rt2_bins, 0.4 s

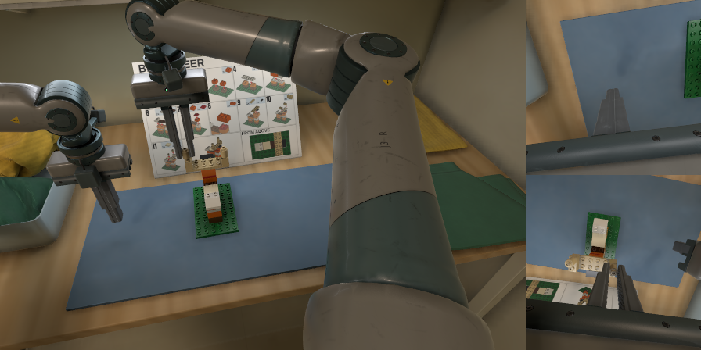R 638 -68 179, 0 0 -100, -11 99 0, 14. L 569 91 70, 0 0 -100, 10 -99 0, 0. Camera 94 -183 585, 74 -7 -67, -10 -100 -1

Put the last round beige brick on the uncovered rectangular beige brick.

0 128 128 128 128 128 128 254 129 127 128 128 128 128 255
